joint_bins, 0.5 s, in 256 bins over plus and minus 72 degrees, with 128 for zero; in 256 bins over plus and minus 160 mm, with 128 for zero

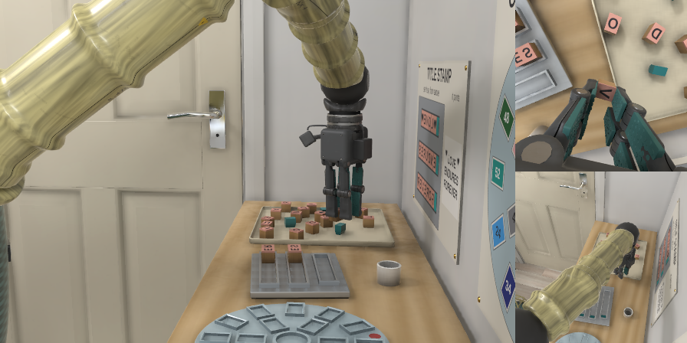R joints 134 28 43 98 -53 -68 -67, 767 -146 886, 1 -1 -100, 92 39 1, 21. Torso joints 419. Camera 148 -1005 1150, 45 87 -18, 89 -46 -1

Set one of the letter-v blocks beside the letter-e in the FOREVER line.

154 135 108 163 132 143 198 40 128
